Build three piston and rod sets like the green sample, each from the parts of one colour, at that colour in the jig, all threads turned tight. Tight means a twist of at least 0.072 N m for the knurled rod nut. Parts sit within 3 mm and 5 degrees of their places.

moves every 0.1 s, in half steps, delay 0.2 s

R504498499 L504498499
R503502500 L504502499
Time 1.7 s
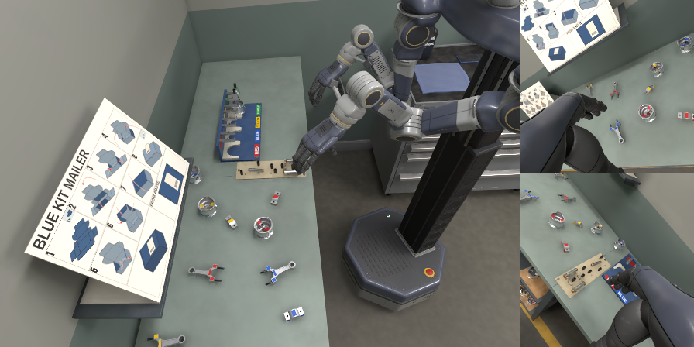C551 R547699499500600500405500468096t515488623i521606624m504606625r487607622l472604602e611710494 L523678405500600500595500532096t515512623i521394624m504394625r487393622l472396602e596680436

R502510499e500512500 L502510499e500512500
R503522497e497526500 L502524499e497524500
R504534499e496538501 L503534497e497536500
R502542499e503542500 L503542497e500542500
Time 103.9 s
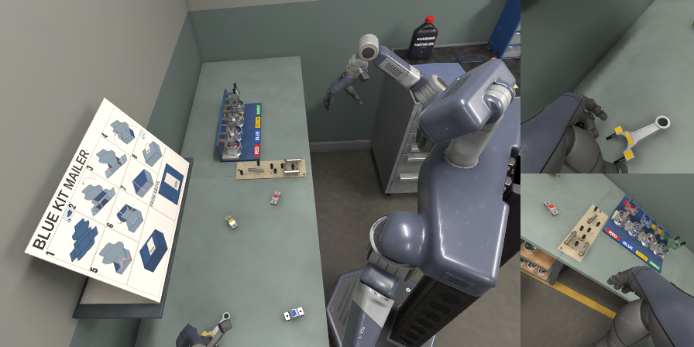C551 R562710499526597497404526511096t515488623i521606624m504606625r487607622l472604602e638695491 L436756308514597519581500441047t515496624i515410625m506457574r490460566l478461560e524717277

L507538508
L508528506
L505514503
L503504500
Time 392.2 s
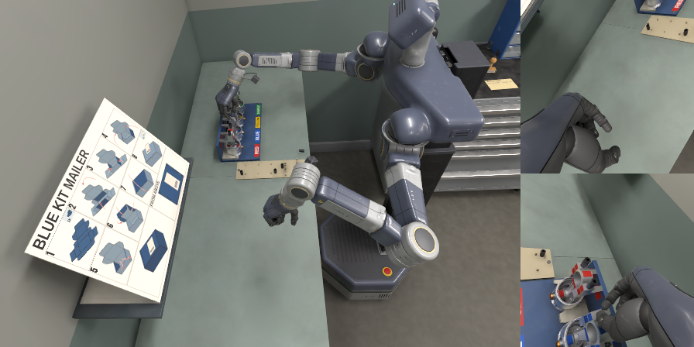C551 R448731522498600496429496429000t517537623i516559624m507544574r490541565l479540559e536701567 L500710375524597489587474457012t515473624i515435625m507457574r490460566l478461560e573687339

Rt487504500i511497500
Rt491506500i509495500
Rt496507500i503494499
Rt503508500i498493499
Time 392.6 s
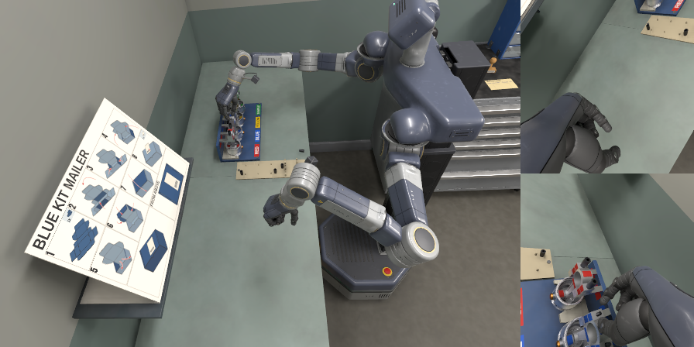C551 R448731522498600496429496429005t508533624i523563625m506544574r490541565l479540559e536701567 L500710375524597489587474457012t515473624i515435625m507457574r490460566l478461560e573687339

Rt506508499i496492498
Rt507505499i497495499
Ri498498500
Rt503500500i498500500
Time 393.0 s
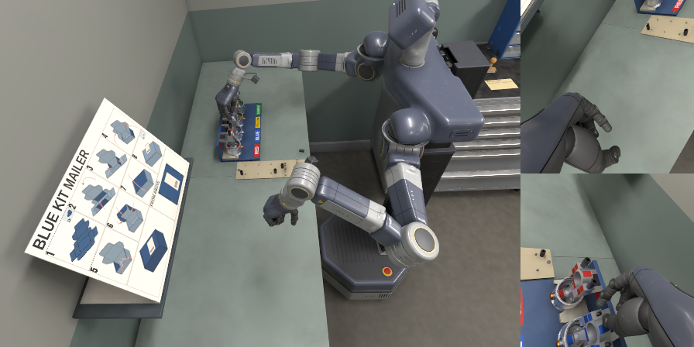C551 R448731522498600496429496429000t507542624i524555624m506544574r490541565l479540559e536701567 L500710375524597489587474457012t515473624i515435625m507457574r490460566l478461560e573687339

Rt503499500i498501500
Ri497501499
Rt504499499i497501499
Rt505500499i497500500
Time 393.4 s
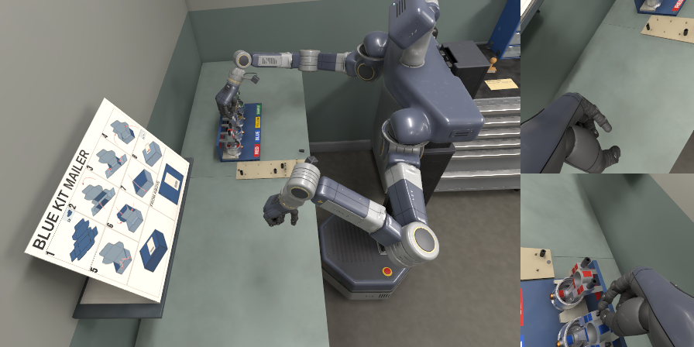C551 R448731522498600496429496429000t512544623i522553624m506544574r490541565l479540559e536701567 L500710375524597489587474457012t515473624i515435625m507457574r490460566l478461560e573687339

Rt505500499i497500500
Ri498499500
Rt502494501i498506501
Rt501491501i498509501
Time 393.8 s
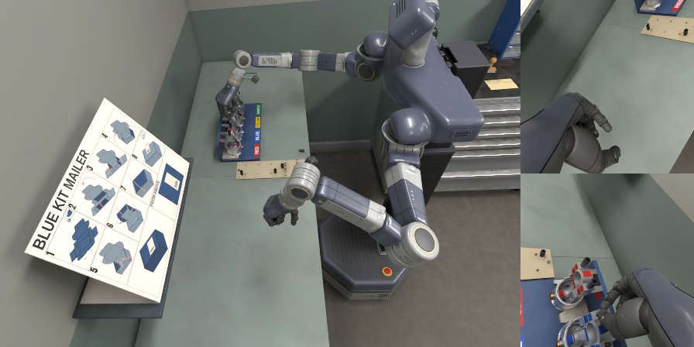C551 R448731522498600496429496429000t516542622i517555624m506544574r490541565l479540559e536701567 L500710375524597489587474457012t515473624i515435625m507457574r490460566l478461560e573687339

Rt501491501i499509501
Rt497494501i501506501
Rt492498500i506502500
Rt488502500i510498500
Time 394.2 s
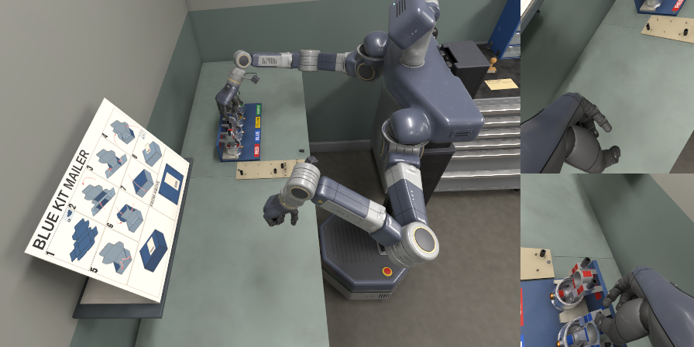C551 R448731522498600496429496429003t517535623i516562624m507544574r490541565l479540559e536701567 L500710375524597489587474457012t515473624i515435625m507457574r490460566l478461560e573687339

Rt489505500i510495500
Rt494506500i505494500
Rt501508500i500493499
Rt505509499i496492498
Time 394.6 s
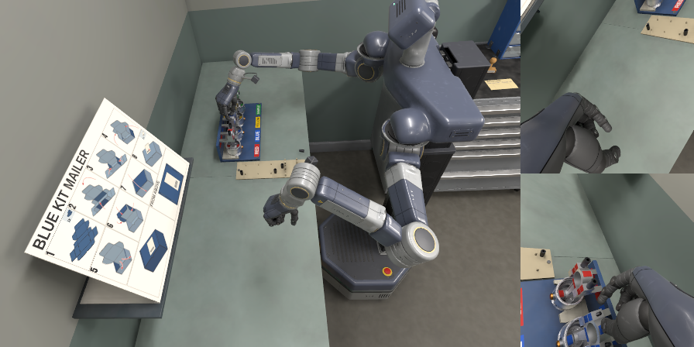C551 R448731522498600496429496429002t505535624i527561625m506544574r490541565l479540559e536701567 L500710375524597489587474457012t515473624i515435625m507457574r490460566l478461560e573687339

Rt506508499i496492498
Rt505503500i497496500
Rt504500500i498500500
Rt503499500
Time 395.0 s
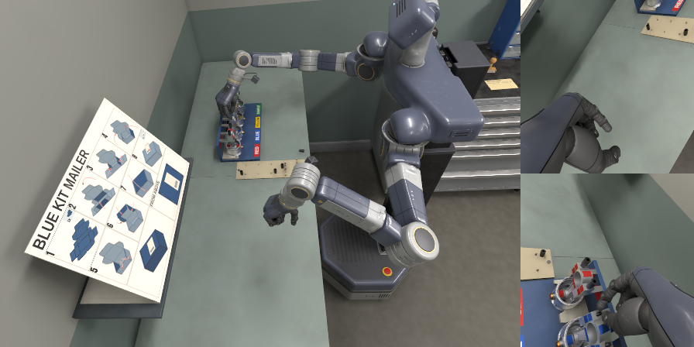C551 R448731522498600496429496429000t508544623i523553623m506544574r490541565l479540559e536701567 L500710375524597489587474457012t515473624i515435625m507457574r490460566l478461560e573687339

Rt504499499i498501499
Rt504499499i497501500
Rt505499499i496501500
Rt505500499i496500500
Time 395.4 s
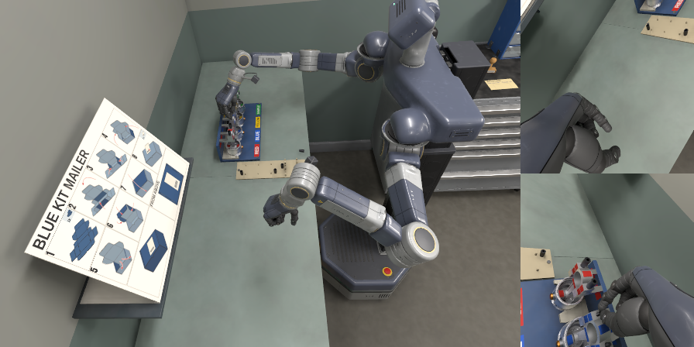C551 R448731522498600496429496429000t512544623i521553623m506544574r490541565l479540559e536701567 L500710375524597489587474457012t515473624i515435625m507457574r490460566l478461560e573687339

Rt505501500
hold
Rt502493502i499508502
Rt501490501i499510501
Rt499491501
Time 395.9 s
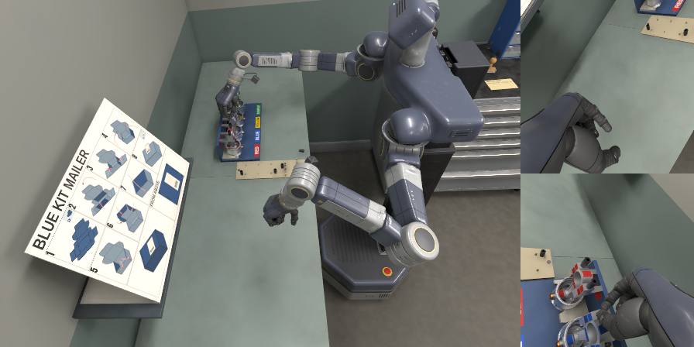C551 R448731522498600496429496429000t516542623i517554623m506544574r490541565l479540559e536701567 L500710375524597489587474457012t515473624i515435625m507457574r490460566l478461560e573687339

Rt494495500i504504500
Rt490501500i509500500
Rt488504500i511496500
Rt492506500i508495500
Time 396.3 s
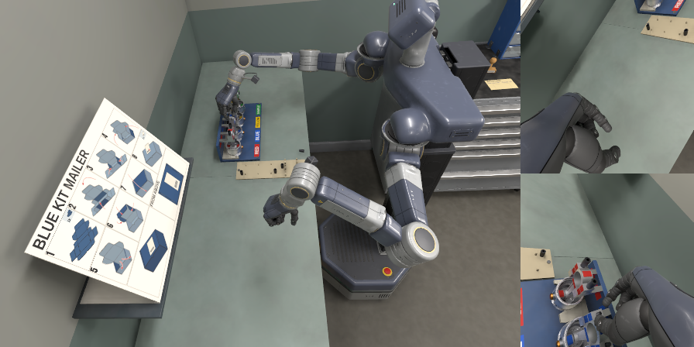C551 R448731522498600496429496429006t516532624i517564625m507544574r490541565l479540559e536701567 L500710375524597489587474457012t515473624i515435625m507457574r490460566l478461560e573687339

Rt498507500i502494500
Rt503508499i497492499
Rt506508499i495492498
Rt506504500i496495499
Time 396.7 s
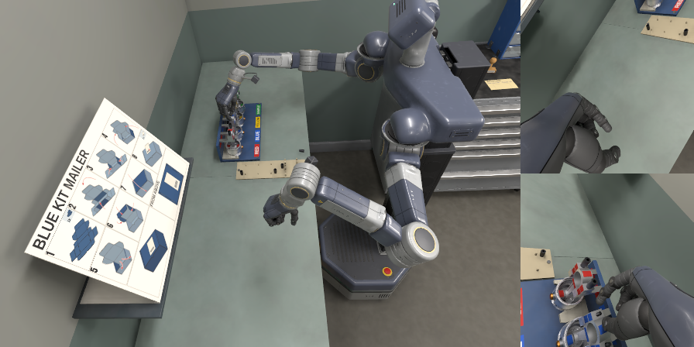C551 R448731522498600496429496429000t505538624i527559625m506544574r490541565l479540559e536701567 L500710375524597489587474457012t515473624i515435625m507457574r490460566l478461560e573687339

Rt504501500
Rt503499500i499501500
Rt503499499i498501500
Rt504500499i497501500
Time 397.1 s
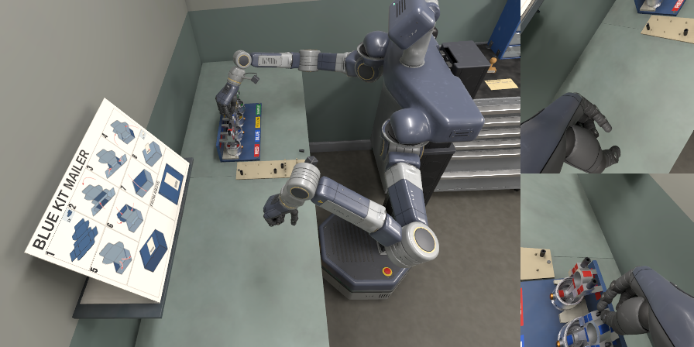C551 R448731522498600496429496429000t511544623i522552624m506544574r490541565l479540559e536701567 L500710375524597489587474457012t515473624i515435625m507457574r490460566l478461560e573687339

Rt504500499i496501500
Rt505500499
R501500502i497500499
Rt504501499
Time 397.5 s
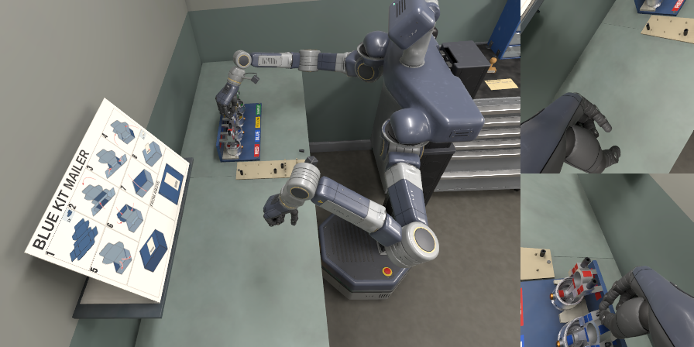C551 R448731522498600496429496429000t513543623i519554624m506544574r490541565l479540559e536701567 L500710375524597489587474457012t515473624i515435625m507457574r490460566l478461560e573687339

R503500500t501494501i498506501
Rt501491502i498509502
Rt500491502i498509502
Rt497494501i502506501
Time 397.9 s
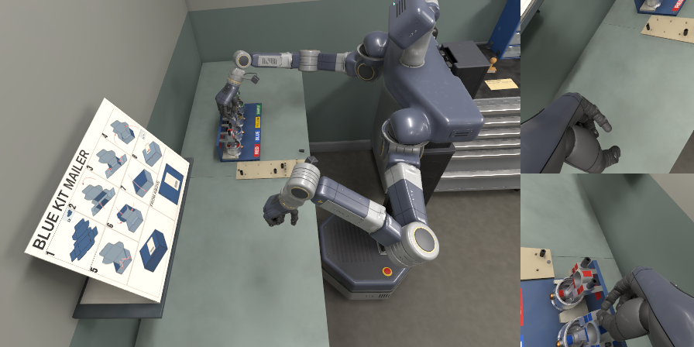C551 R447731522498600496429496429000t517539623i516557624m506544574r490541565l479540559e536701567 L500710375524597489587474457012t515473624i515435625m507457574r490460566l478461560e573687339

Rt492499500i507501500
Rt488503500i511497500
Rt489505500i510495500
Rt495506499i504494499
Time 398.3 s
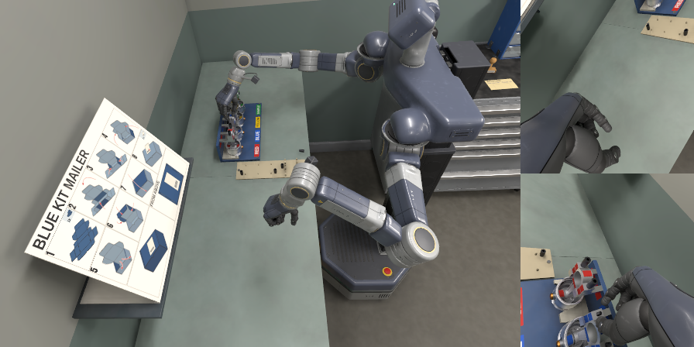C551 R448731522498600496429496429006t512533624i520564625m506544574r490541565l479540559e536701567 L500710375524597489587474457012t515473624i515435625m507457574r490460566l478461560e573687339

Rt502508499i499493499
Rt506508499i496492498
Rt507505500i496494499
Ri497497499
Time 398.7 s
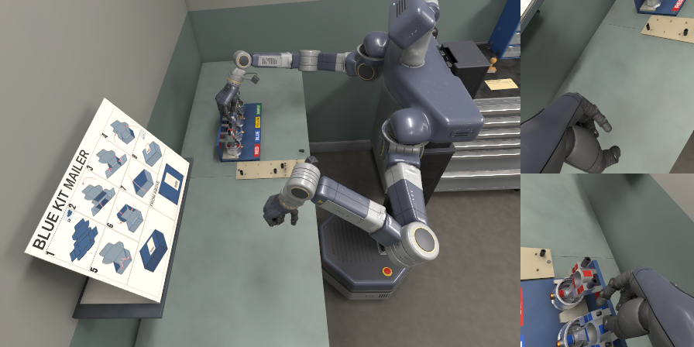C551 R448731522498600496429496429000t505539624i526557625m506544574r490541565l479540559e536701567 L500710375524597489587474457012t515473624i515435625m507457574r490460566l478461560e573687339

Rt503501500i498500500
Rt503500499i498501500
Rt504500499i498501500
Ri497501500
Rt505500499i497500499
